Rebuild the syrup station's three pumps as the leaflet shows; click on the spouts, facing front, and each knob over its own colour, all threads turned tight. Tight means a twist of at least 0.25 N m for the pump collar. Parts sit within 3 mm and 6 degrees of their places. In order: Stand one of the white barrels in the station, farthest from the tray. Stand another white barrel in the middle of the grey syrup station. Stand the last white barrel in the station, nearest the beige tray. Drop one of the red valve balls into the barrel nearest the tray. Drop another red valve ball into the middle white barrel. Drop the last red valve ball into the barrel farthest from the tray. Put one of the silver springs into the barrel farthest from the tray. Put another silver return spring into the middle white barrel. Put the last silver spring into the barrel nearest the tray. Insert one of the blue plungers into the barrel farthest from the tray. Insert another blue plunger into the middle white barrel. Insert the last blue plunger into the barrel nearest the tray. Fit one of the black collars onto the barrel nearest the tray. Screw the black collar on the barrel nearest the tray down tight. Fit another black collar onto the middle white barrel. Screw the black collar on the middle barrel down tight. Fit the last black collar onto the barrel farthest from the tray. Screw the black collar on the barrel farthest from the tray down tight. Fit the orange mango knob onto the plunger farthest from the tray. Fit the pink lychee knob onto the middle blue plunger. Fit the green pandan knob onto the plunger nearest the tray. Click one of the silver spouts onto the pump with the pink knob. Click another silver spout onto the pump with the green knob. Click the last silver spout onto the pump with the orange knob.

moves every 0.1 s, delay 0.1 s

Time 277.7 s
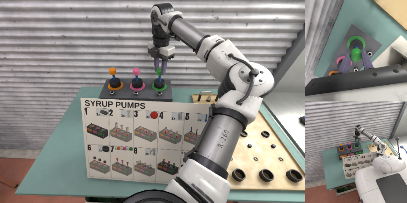C544 R511592387500600501570500428030e555552310

R501511501
hold
hold
hold
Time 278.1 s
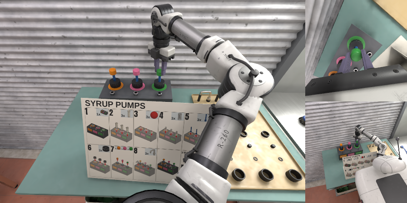C544 R511592387500600501570500428030e555552311

R500501501
R500492501
R500483501
R500478499
R500482499
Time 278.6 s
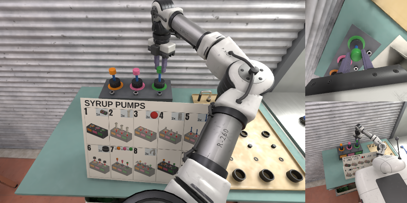C544 R511588387500600500570500428030e554551310

R500489500
hold
hold
hold
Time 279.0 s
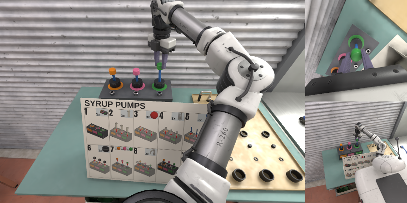C544 R511584387500600500570500428030e553548310

R500506500e502507502
R500514500
R500520500
R500518500500500500516
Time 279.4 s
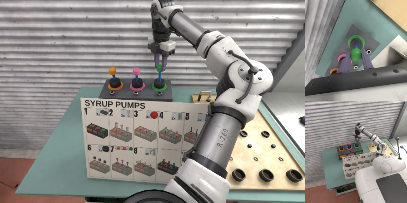C544 R511588387500600500570500428030e554551310

R500512500
hold
hold
hold
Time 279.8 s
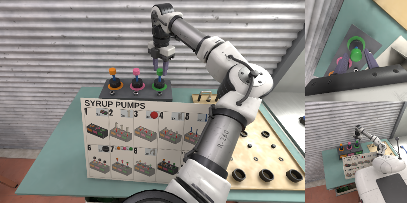C544 R511592387500600500570500428046e555553310

hold
R500492500
R500485500
R500482500
R500485499
R500491500
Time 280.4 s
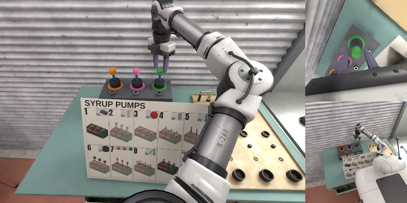C544 R511587387500600500570500428046e554551310

R500496500
hold
hold
hold
B500496500
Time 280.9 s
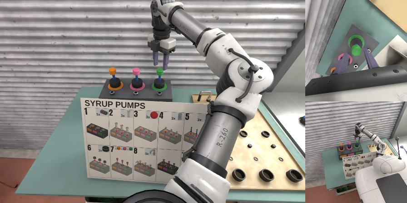C544 R511585387500600500570500428046e553549310

B500490500
B500482500
B500475500
B500468500
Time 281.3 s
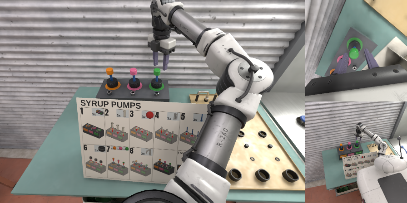C544 R511585387500600500570500428046e552549310

B500463500
B500460500
B500459500
B500459500
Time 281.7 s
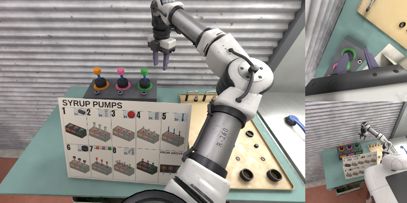C544 R511585387500600500570500428046e551549310

B500459500
B501462500
B501466500
B500471500
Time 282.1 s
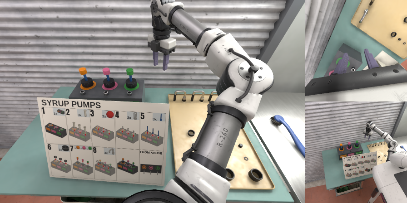C544 R511585387500600500570500428046e551549310

B500477500
B500485500
B500493500
hold
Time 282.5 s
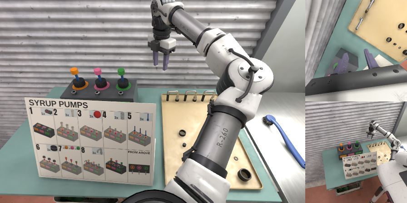C544 R511585387500600500570500428046e552549310

hold
hold
hold
hold
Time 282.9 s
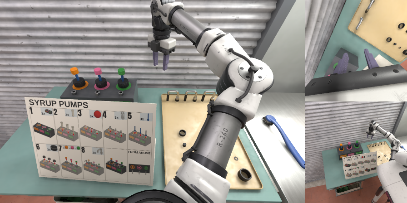C544 R511585387500600500570500428046e553549310

hold
R515506501500504500500
R530514502500509500482
R544520503500513500500
R548521503500514500500
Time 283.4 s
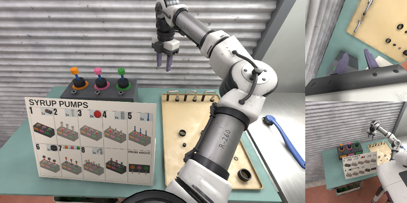C544 R517587387500600500565500424046e556551309

R550522503500515500500
R550522504500515500500
R551523504500515500500
R551523504500515500500
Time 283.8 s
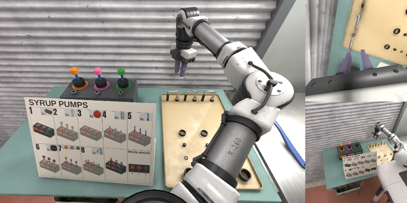C544 R537596389500600500549500413028e564555304

R550523503500515500500
R550522503500515500500
R551522503500515500500
R550522504500515500500
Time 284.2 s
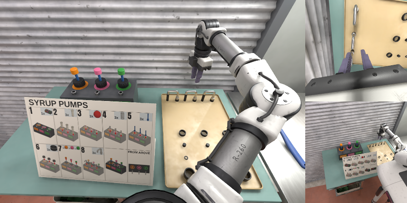C544 R557606390500600500529500404028e568560301

R550523504500515500500
R549522504500514500500
R542519503500512500500
R533515503501510499500
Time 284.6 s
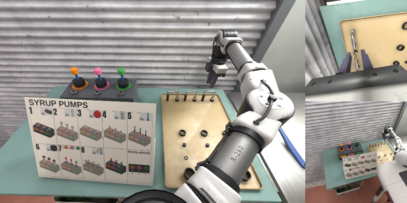C544 R578615392499600499508499400028e568565302

R519509502501506499500
hold
hold
hold
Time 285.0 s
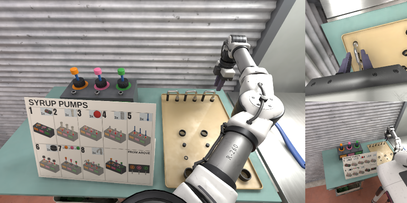C544 R587619392500600500498500400028e567568304

hold
hold
R501510501
R501521503
R501529503
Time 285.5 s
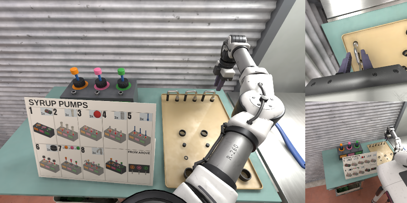C544 R587620393500600500499500400028e567568304

R500530501
R501527500
R501523500
R500514500
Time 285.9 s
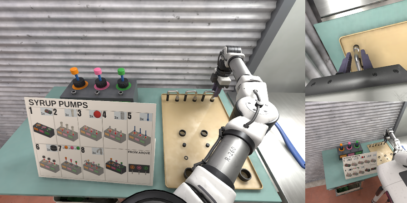C544 R587632393500600500499500400028e568574305

hold
hold
R500499500500500500472
R500500501
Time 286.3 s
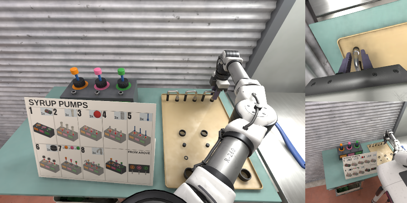C544 R587635393500600500499500400028e568576304

R500501501
R500501500
hold
hold
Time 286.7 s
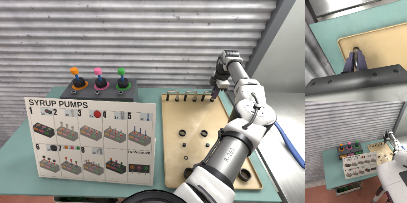C544 R587635393500600500499500400011e568576305

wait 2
R500484500
R497468499
R487458498500496500500
R475462496500492500500
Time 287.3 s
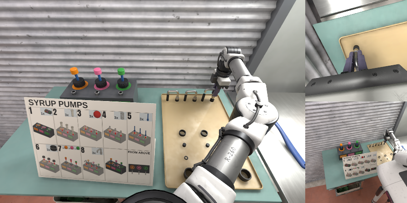C544 R587629393500600500499500400011e568573304

R461472495500488500500
R452482493499486500500
R446487492499484500500
R445488492500484500500e503495495
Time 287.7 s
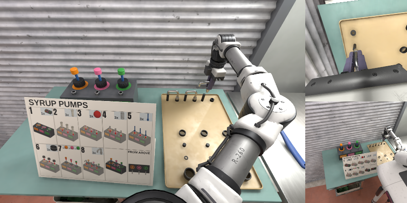C544 R573617391500600500514500401011e570566301

R445489492500483500500
R445490492500483501500
R444491492499483501500
R444491492499484500500
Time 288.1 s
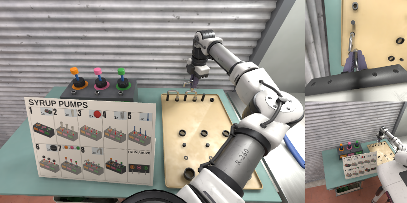C544 R550613388501600500537500407011e570563300

R444491492500483500500
R445491492500483500500
R445491492500483501500
R444491492500484501500
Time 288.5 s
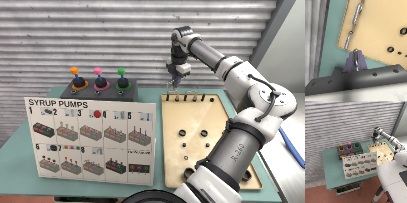C544 R528609384501600500558500418011e566560303

R445492492500484500500
R445491492500484500500
R445491492499483500500
R445491492499483500500e475498518
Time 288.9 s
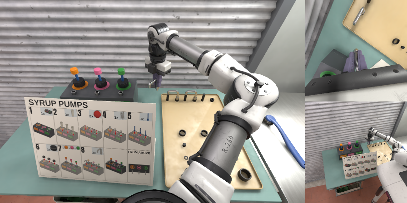C544 R505605381501600500575500434011e559558309

R445491492500483500500e473500519
R444491492500484501500e471498518
R444492492500484501500e467495518
R445493492500484500500e466497517
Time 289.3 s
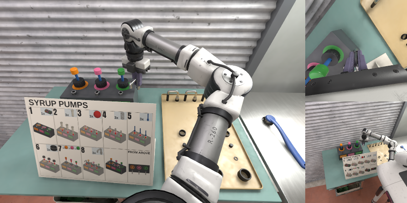C544 R482602377500600500589500454011e548557317

R445494492500483500500
R444495492500483501500
R444496492500483501500
R445497492500484500500
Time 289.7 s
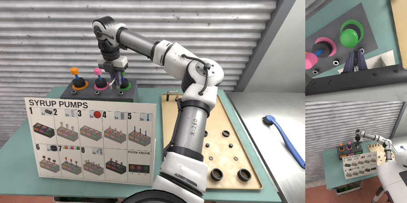C544 R459599374500600500597500476011e533556323

R452498493500486500500
R462499495501489500500
R479499497501494501500
hold
